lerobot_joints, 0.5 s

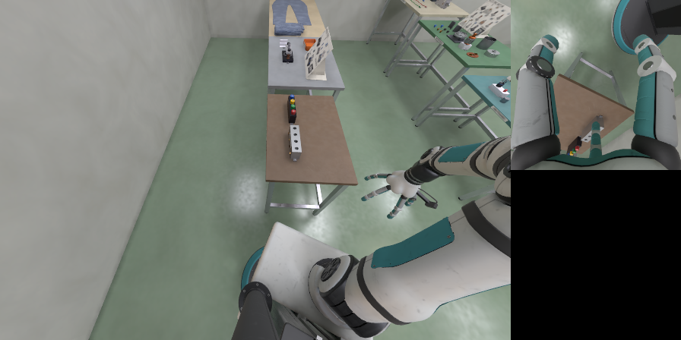R joints 20 18 119 0 43 -110, 481 -157 1127, 0 0 -100, 0 100 0, 158, tips 0 -90 147, 85 -28 147, 53 73 147, -53 73 147, -85 -28 147. Torso joints 860. Base. Camera 3 214 1791, 46 22 -86, 42 -91 0
{"j1.pos": 20.5, "j2.pos": 18.1, "j3.pos": 119.3, "j4.pos": 0.0, "j5.pos": 42.6, "j6.pos": -110.4, "grip.pos": 100, "thumb_x.pos": 0.0, "thumb_y.pos": -89.8, "thumb_z.pos": 146.7, "index_x.pos": 85.5, "index_y.pos": -27.9, "index_z.pos": 146.7, "middle_x.pos": 52.8, "middle_y.pos": 72.8, "middle_z.pos": 146.7, "ring_x.pos": -52.8, "ring_y.pos": 72.8, "ring_z.pos": 146.7, "little_x.pos": -85.5, "little_y.pos": -27.9, "little_z.pos": 146.7, "t1.pos": 860.0, "forward.pos": 0.0, "left.pos": 0.0, "turn_left.pos": 0.0}

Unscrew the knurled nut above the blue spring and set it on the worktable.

{"j1.pos": 20.4, "j2.pos": 18.1, "j3.pos": 119.3, "j4.pos": -0.1, "j5.pos": 42.6, "j6.pos": -110.4, "grip.pos": 100, "thumb_x.pos": 0.0, "thumb_y.pos": -89.8, "thumb_z.pos": 146.7, "index_x.pos": 85.5, "index_y.pos": -27.9, "index_z.pos": 146.7, "middle_x.pos": 52.8, "middle_y.pos": 72.7, "middle_z.pos": 146.7, "ring_x.pos": -52.8, "ring_y.pos": 72.7, "ring_z.pos": 146.7, "little_x.pos": -85.5, "little_y.pos": -27.9, "little_z.pos": 146.7, "t1.pos": 860.0, "forward.pos": 8.4, "left.pos": 75.6, "turn_left.pos": -3.0}
